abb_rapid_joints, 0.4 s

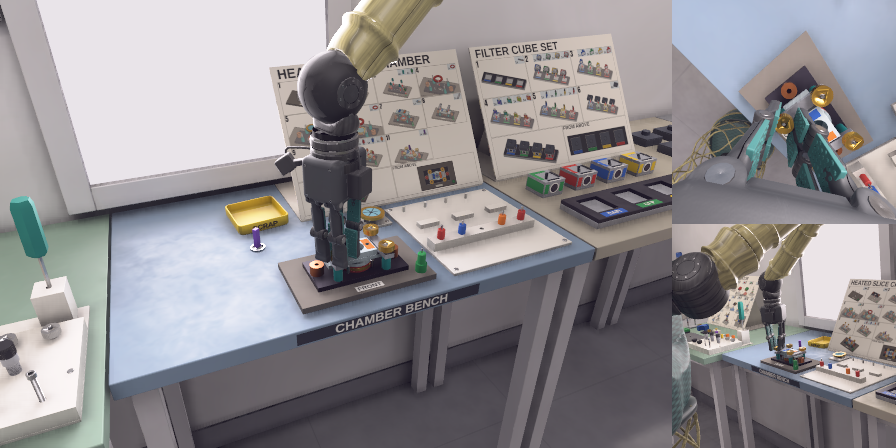R joints 132 39 27 124 -76 -48 -114, 598 -238 70, -1 0 -100, -8 -100 0, 20. Torso joints 602. Base. Camera 298 285 440, 44 -76 -48, -87 -49 -2
MoveAbsJ [132.3,39.4,27.3,124.2,-76.0,-47.7,-114.4], vmax, fine, tool0;
g_MoveTo 19.9;
Set_torso [602.4];
Set_base [0.0,0.0,0.0];

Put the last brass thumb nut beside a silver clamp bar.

MoveAbsJ [135.2,34.5,22.6,124.3,-72.3,-42.7,-66.9], vmax, fine, tool0;
g_MoveTo 0.0;
Set_torso [600.7];
